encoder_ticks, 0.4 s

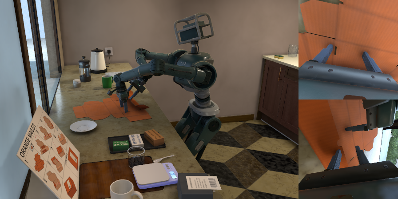R joints 98 29 -107 123 43 -75 6, 469 -48 59, 69 12 -71, 70 12 70, 44. L joints 107 10 -126 70 -55 71 -123, 515 64 16, -11 -2 -99, 17 -99 0, 90. Torso joints 375. Base. Camera 704 1746 692, -20 -92 -34, -98 21 0
3158,2379,831,3450,2532,1195,2116,44,3261,2164,619,2850,1418,2851,645,90,375,0,0,2048

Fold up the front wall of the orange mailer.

3203,2419,871,3496,2690,1185,2104,30,3243,2160,617,2840,1423,2850,634,90,372,0,0,2048
